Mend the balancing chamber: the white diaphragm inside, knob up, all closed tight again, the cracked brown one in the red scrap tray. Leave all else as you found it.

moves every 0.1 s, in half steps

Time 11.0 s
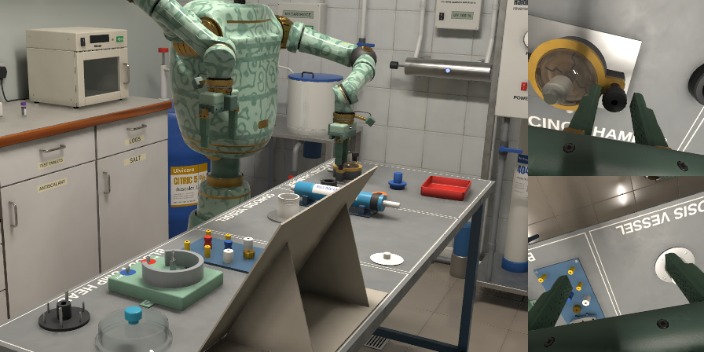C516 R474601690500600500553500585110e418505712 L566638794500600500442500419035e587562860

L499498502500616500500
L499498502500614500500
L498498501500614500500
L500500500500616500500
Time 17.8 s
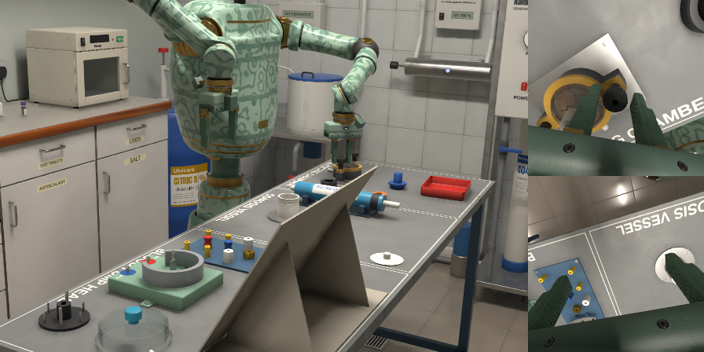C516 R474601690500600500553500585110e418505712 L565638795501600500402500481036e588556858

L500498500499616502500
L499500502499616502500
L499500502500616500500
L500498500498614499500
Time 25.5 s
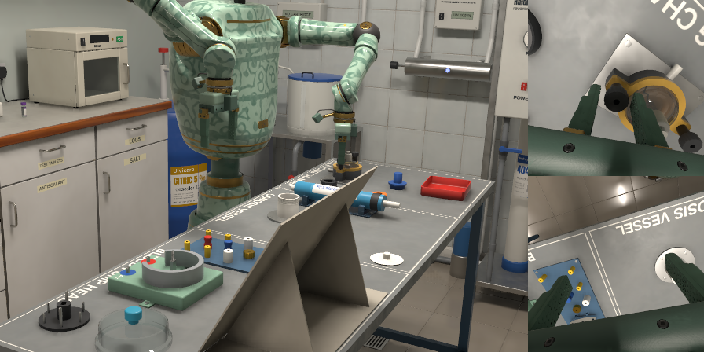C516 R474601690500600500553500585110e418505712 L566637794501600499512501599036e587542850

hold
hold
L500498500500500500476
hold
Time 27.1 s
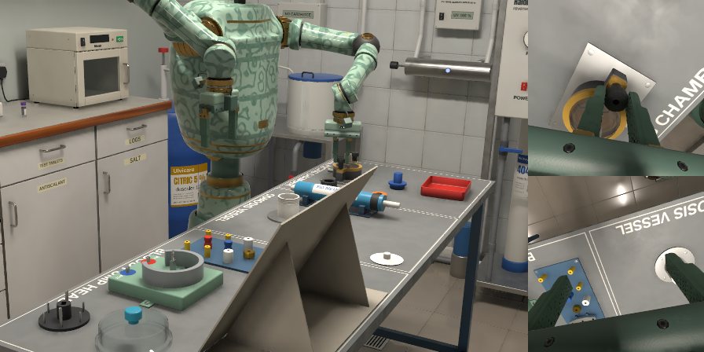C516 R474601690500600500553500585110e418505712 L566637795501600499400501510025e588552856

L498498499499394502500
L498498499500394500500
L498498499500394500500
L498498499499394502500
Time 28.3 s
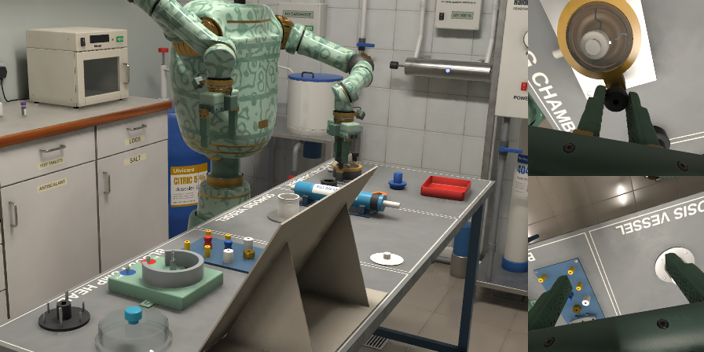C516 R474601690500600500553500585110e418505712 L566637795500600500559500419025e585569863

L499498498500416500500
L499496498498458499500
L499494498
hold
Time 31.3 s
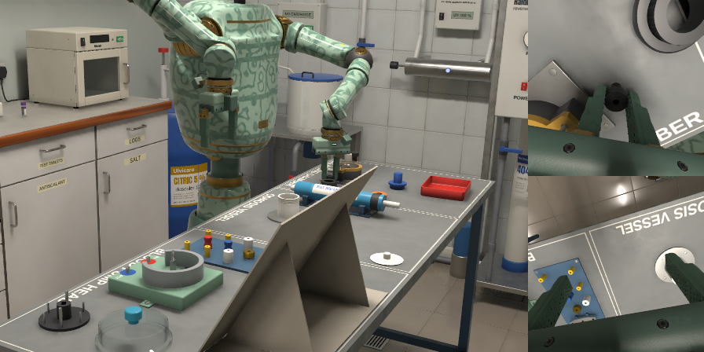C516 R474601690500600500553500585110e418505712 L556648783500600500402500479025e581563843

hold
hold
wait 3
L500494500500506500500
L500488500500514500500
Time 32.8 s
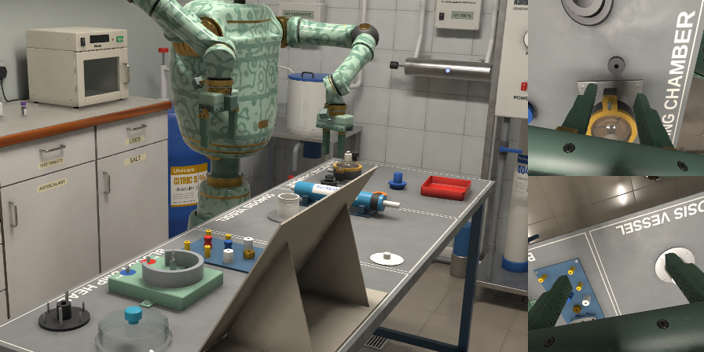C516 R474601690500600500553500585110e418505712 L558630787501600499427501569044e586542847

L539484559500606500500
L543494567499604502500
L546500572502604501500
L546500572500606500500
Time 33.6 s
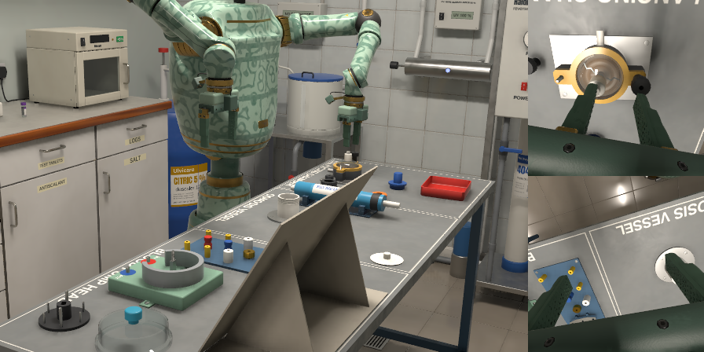C516 R474601690501600500553500585110e418505712 L576628815500600499572501569044e591533874

L524526538500588500500
L513530520501568498500
L504538507501540498500
L501542502
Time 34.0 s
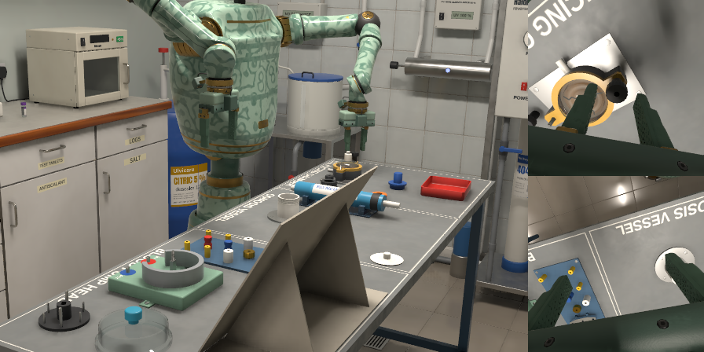C516 R474601690500600500553500585110e418505712 L580634821500600499597500526044e591535877

L500528500
hold
hold
hold
hold
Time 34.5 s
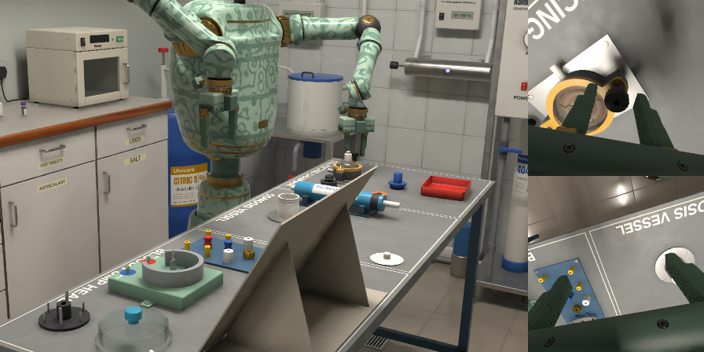C516 R474601690500600500553500585110e418505712 L580638821500600499597500525044e591537876

hold
L502500501502500501468
hold
hold
hold
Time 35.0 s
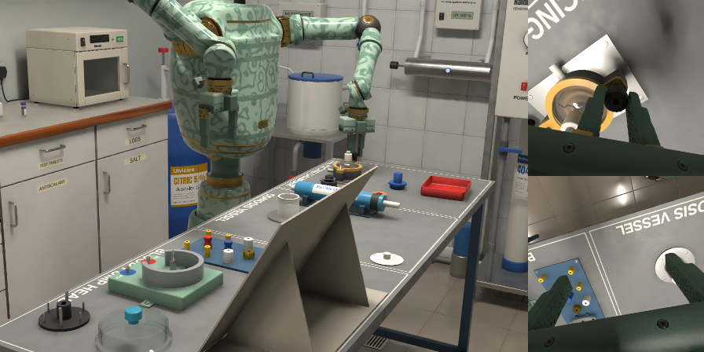C516 R474601690500600500553500585110e418505712 L580638821500600500597500525025e591537875

hold
hold
L499500502500454500500
L498500499500406500500e502528523
L500500500500384500500e501544534
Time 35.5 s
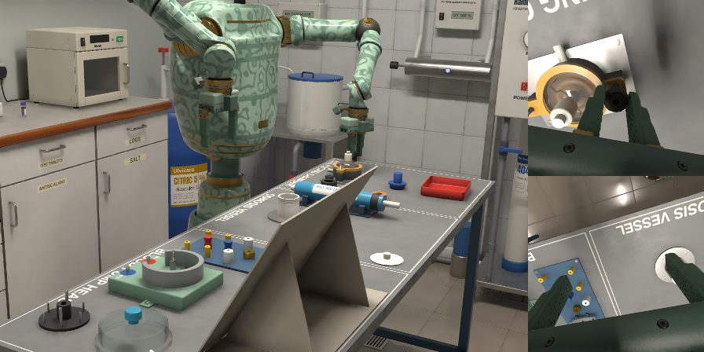C516 R474601690500600500553500585110e418505712 L580638821500600500578500563025e591539877

L500500500500384500500
L500500500500384500500
L500500500502384501500
L498500499502384501500
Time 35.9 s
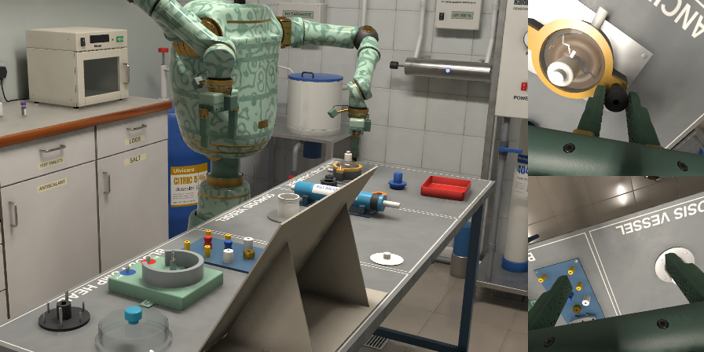C516 R474601690500600500553500585110e418505712 L580638821500600500505500600025e591547883

L498500499502384501500
L498500499502384501500
L498500499502384501500
L498498499502384501500
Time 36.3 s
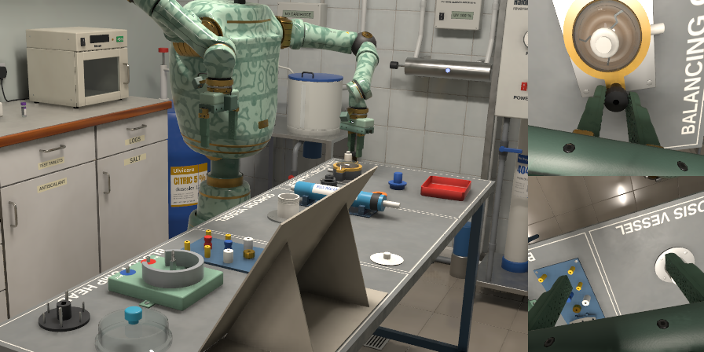C516 R474601690500600500553500585110e418505712 L580638821500600499429501570025e590552886

L498498499502384501500e496518505
L498498499502384501500
L499498498502384501500
L501498498500384500500
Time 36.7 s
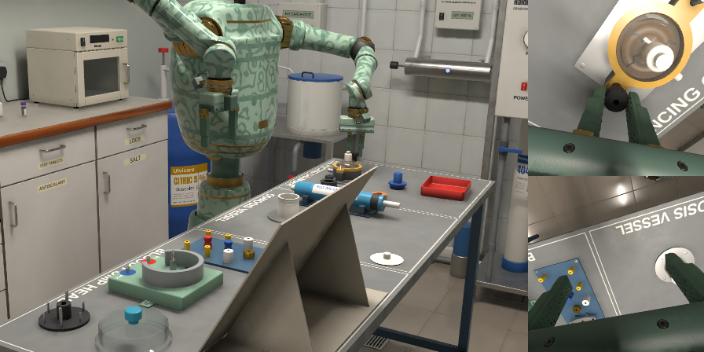C516 R474601690500600500553500585110e418505712 L580638821500600500400500494025e589557888

L501498498500386500500
L501498498500386500500
L501498498500384500500
L501498498500384500500
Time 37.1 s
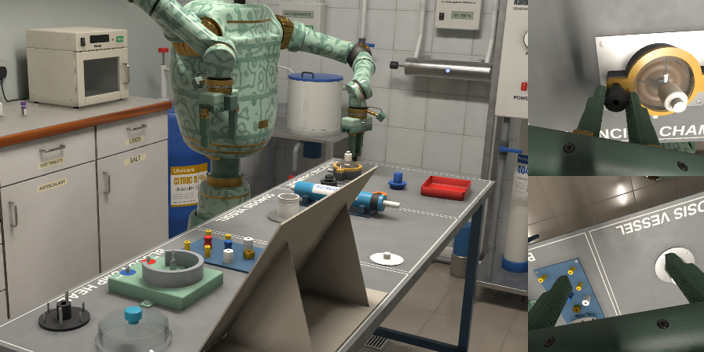C516 R474601690500600500553500585110e418505712 L580638821500600500437500422025e587563890

L501498498500384500500
L501498498500384500500
L501498498502384501500
L501498498502384501500e491522502
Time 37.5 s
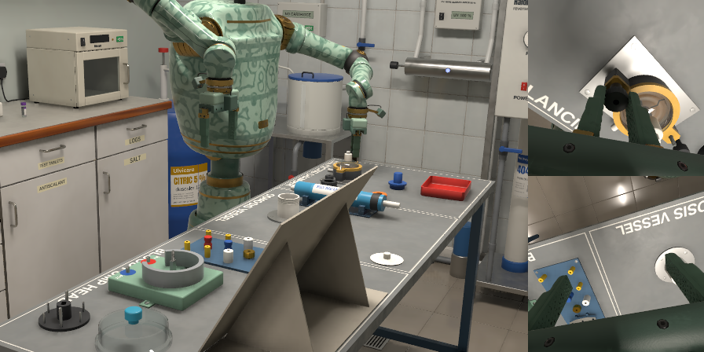C516 R474601690500600500553500585110e418505712 L580638821500600500516500401025e585569892

L501498498502384501500
L501498498502384501500
L501498498502392501511
L501498498502432501500
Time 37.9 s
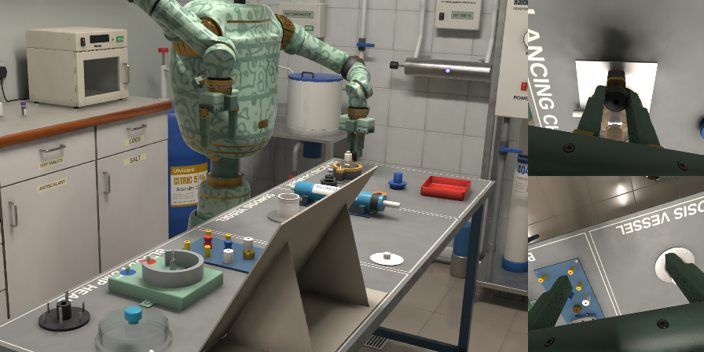C516 R474601690500600500553500585110e418505712 L580638821500600499581500441035e582574893

L501498498500474500500
L498500499500496500500
L498500501500508500500
L499500502500546500500
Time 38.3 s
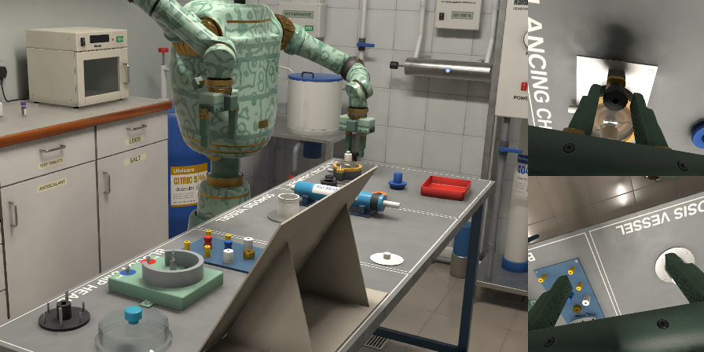C516 R474601690500600500553500585110e418505712 L580638821500600500581500441036e582575893

L500500500500590500500
L500498500500612500500
L500498500500616500500
L499498502500616500500
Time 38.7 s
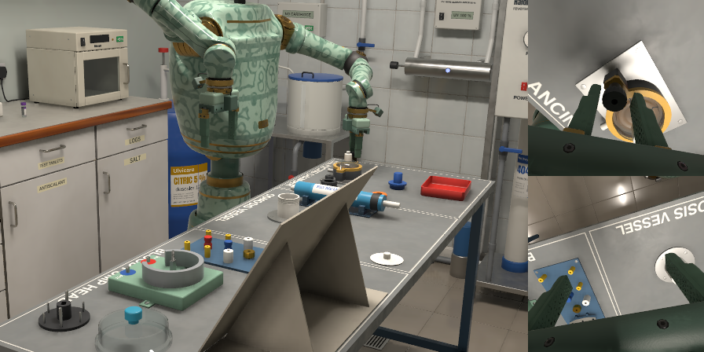C516 R474601690500600500553500585110e418505712 L580638821500600500515500401036e585570892

L499500502500616500500
L500500500498616501500
L500498500498616501500
L499498502500614500500
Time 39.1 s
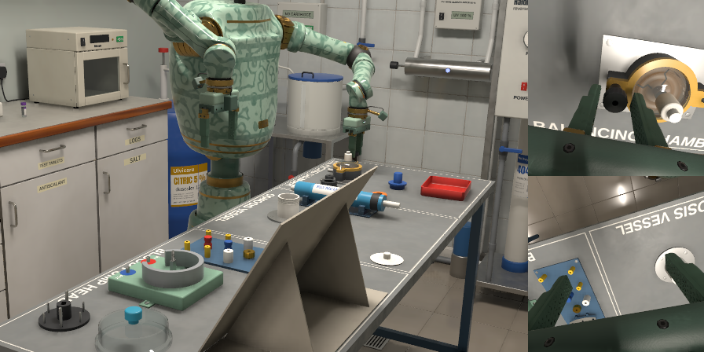C516 R474601690500600500553500585110e418505712 L580638821500600500445500417036e587564891

L498498501500616500500
L500500500500616500500e510468486
L500500500498616501500
L500498500499616502500
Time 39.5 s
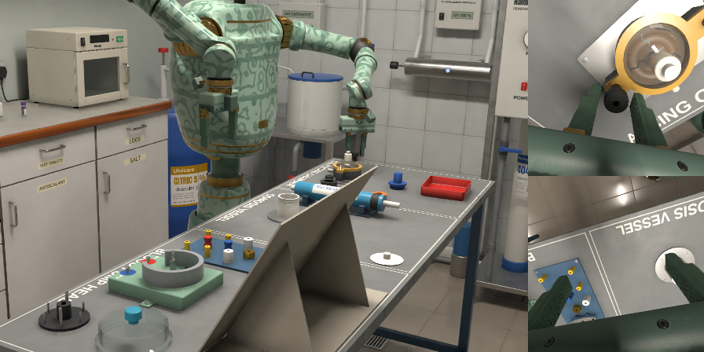C516 R474601690500600500553500585110e418505712 L580638821500600500400500496036e589558888

L498498501500614500500
L500498500498614499500
L500500500498616501500
L500500500500616500500
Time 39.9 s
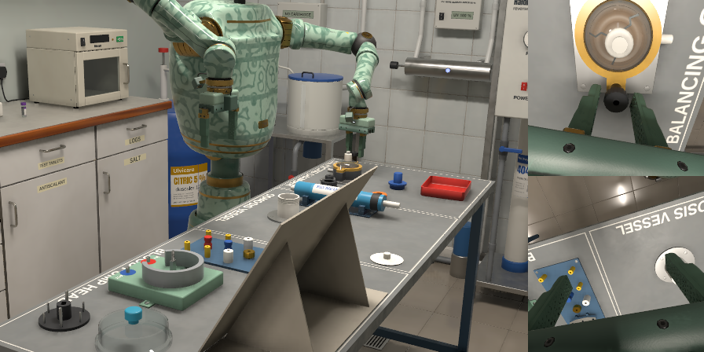C516 R474601690500600500553500585110e418505712 L580638821500600500430500571036e590553886

L500498500500616500500
L498498501500616500500
L499500502499616502500
L499500502499616502500
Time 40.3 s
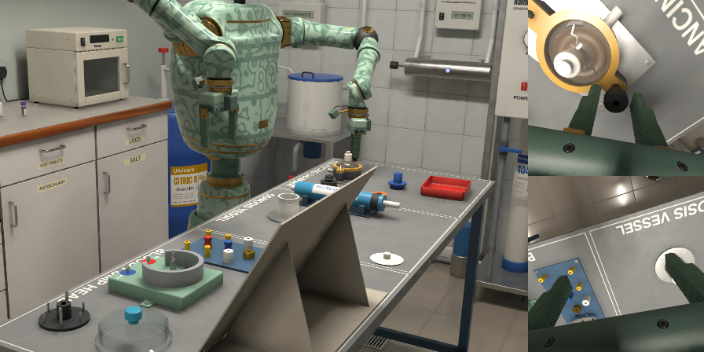C516 R474601690500600500553500585110e418505712 L580638821500600500496500600036e591547883

L500498500500616500500
L500498500498616499500
L500500500498616499500
L499500502499616502500
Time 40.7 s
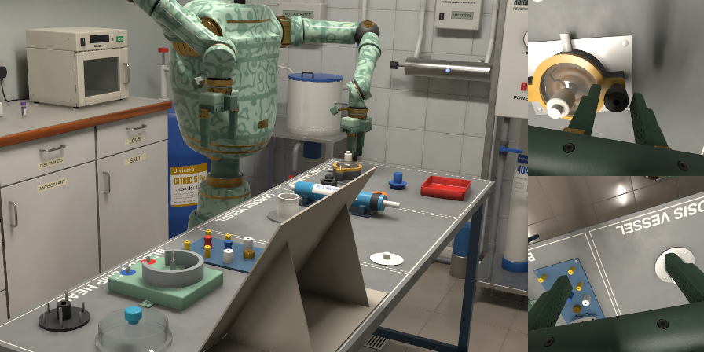C516 R474601690500600500553500585110e418505712 L580638821500600499579500562036e591542880

L499498502500608500500
L500498500500568500500
L500500500500526500500
L500500500
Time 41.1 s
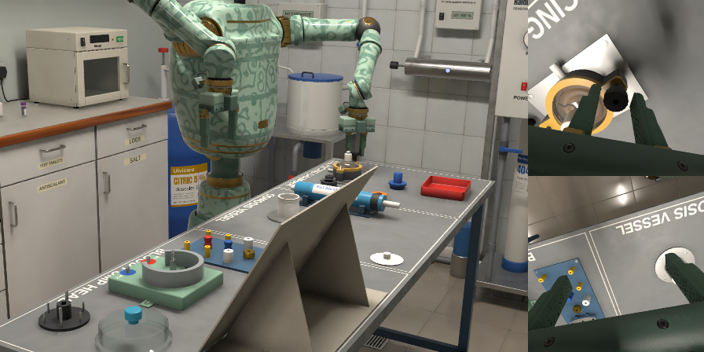C516 R474601690500600500553500585110e418505712 L580638821500600500597500525036e591539877

hold
L499498502500500500476
hold
hold
L500500500
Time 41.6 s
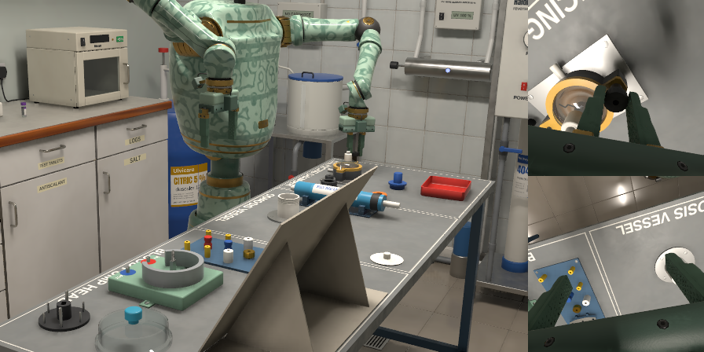C516 R474601690500600500553500585110e418505712 L580638821500600500597500525025e591539877

L500500500500492500500
L500500500500454500500
L500500500500410500500
L500500500502388501500
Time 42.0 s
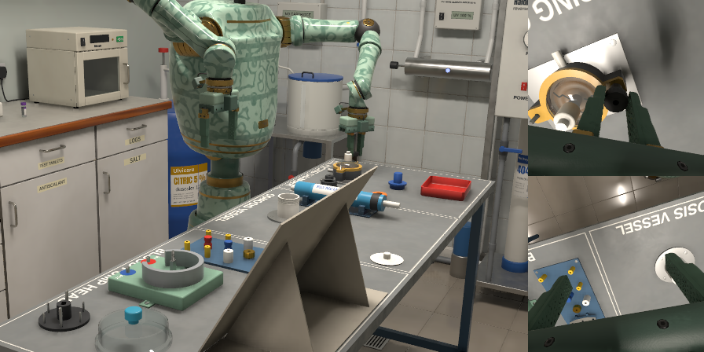C516 R474601690500600500553500585110e418505712 L580638821500600499584500555025e591541879

L500498500502384501500
L500498500502384499500e499518510
L500498500502384499500
L500498500502384499500
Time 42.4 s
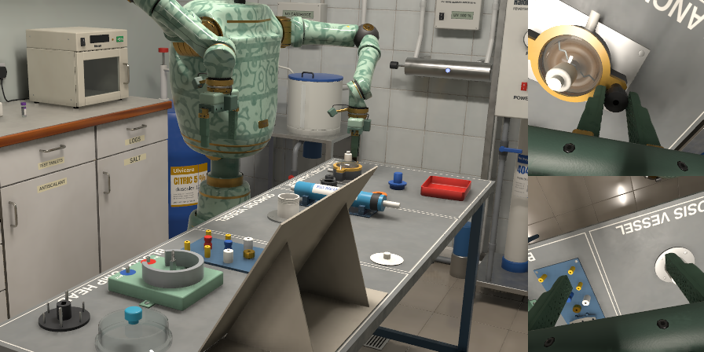C516 R474601690500600500553500585110e418505712 L580638821500600500526500597025e591545882

L500498500502384501500
L500498500502384501500
L500498500502384499500
L500498500502384499500
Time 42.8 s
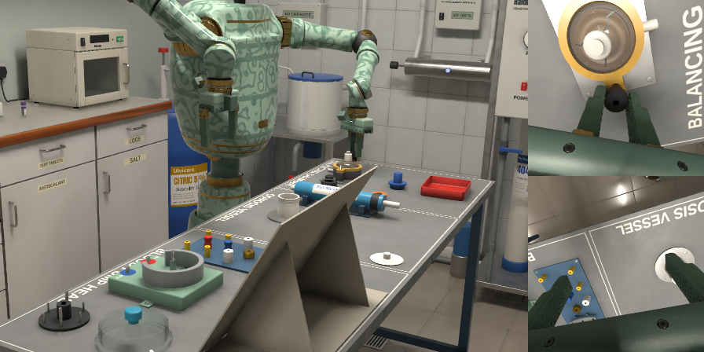C516 R474601690500600500553500585110e418505712 L580638821500600499437500578025e590551885

L500498500502384501500
L500498500502386501500
L500498500502384501500
L500498500502384501500
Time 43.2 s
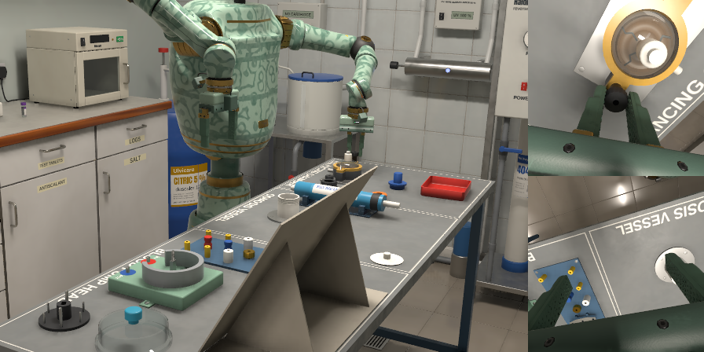C516 R474601690500600500553500585110e418505712 L580638821500600500400500505025e589557888

L500498500502384501500
L500498500500384500500
L500498500500384500500
L500498500500384500500e494520507
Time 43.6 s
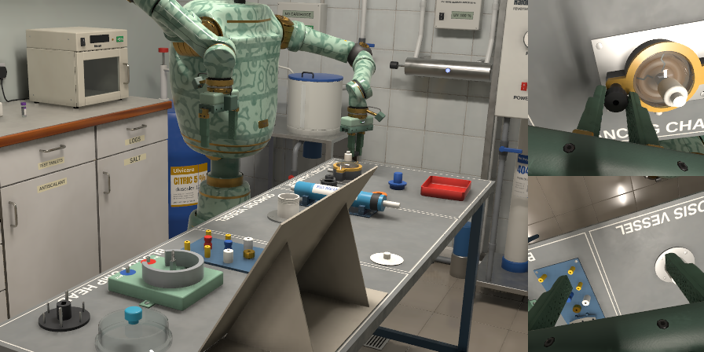C516 R474601690500600500553500585110e418505712 L580638821500600500422500437025e587563890

L498498499500384500500
L498498499502384501500
L499498498502386501500
L499498498502384501500
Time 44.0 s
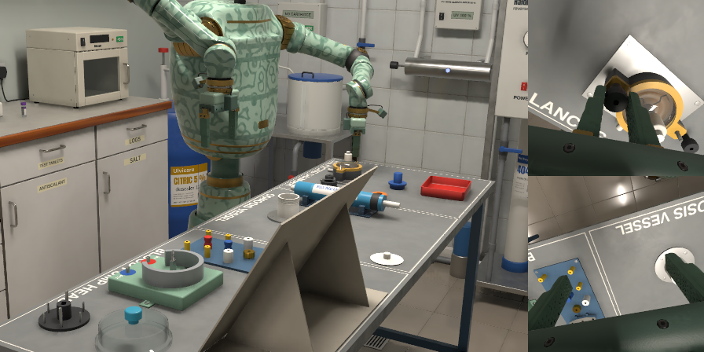C516 R474601690500600500553500585110e418505712 L580638821500600500505500400025e585568892

L499498498500384500500
L499498498500384500500
L499498498502392501511
L499498498502432501500
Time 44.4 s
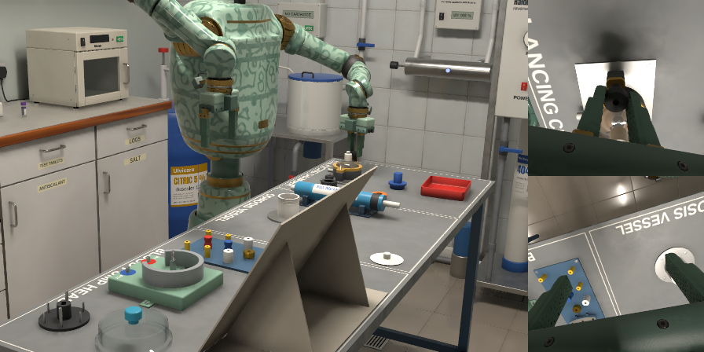C516 R474601690500600500553500585110e418505712 L580638821500600500577500436025e583574893

L499498498500474500500
hold
L499500502500508500500
L499500502500548500500
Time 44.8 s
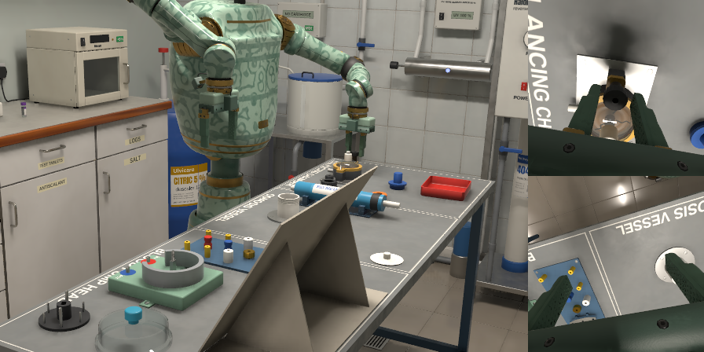C516 R474601690500600500553500585110e418505712 L580638821500600500583500444036e582574893

L500500500500590500500
L500498500500612500500
L500498500500616500500
L499500502500614500500
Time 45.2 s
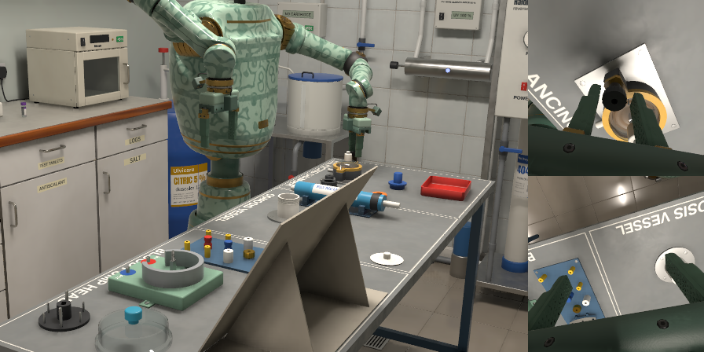C516 R474601690500600500553500585110e418505712 L580638821500600500525500403036e585569892

L499500502499616502500
L500498500499616502500
L500498500498616499500e511466491
L498500501498616499500
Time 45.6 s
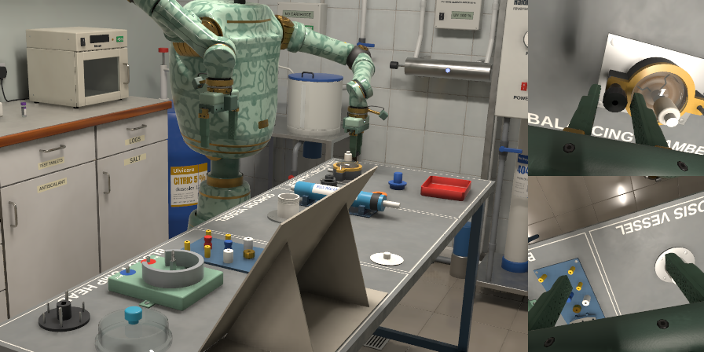C516 R474601690500600500553500585110e418505712 L580638821500600500445500417036e587563890

L498500501499616502500
L500500500499614502500
L500498500498616499500
L500498500498616499500
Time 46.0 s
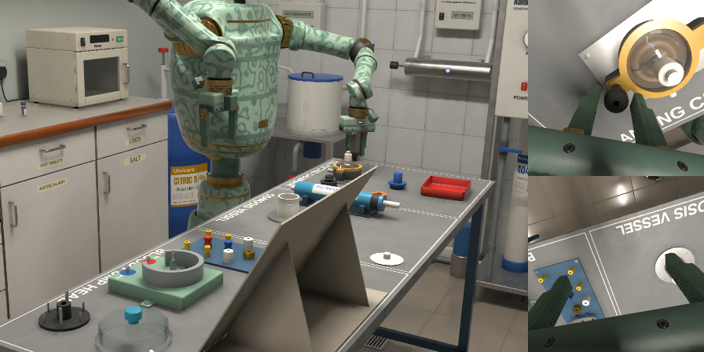C516 R474601690500600500553500585110e418505712 L580638821500600500401500485036e589557888

L498498501500616500500
L500498500500614500500
L500500500499616502500
L500500500499616502500
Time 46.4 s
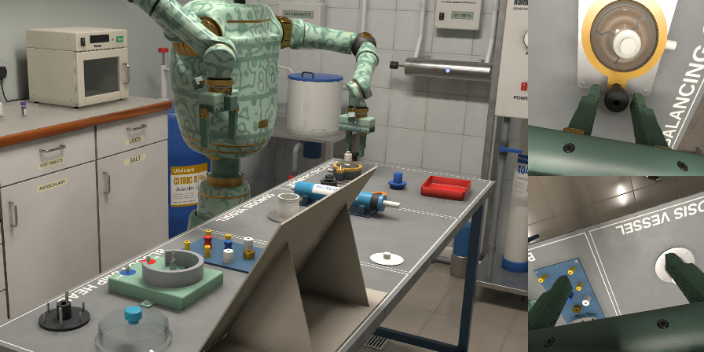C516 R474601690500600500553500585110e418505712 L580638821500600500417500555036e590552886

L499498502498616499500
L499498502498616499500
L499500502500616500500
L500500500500614500500
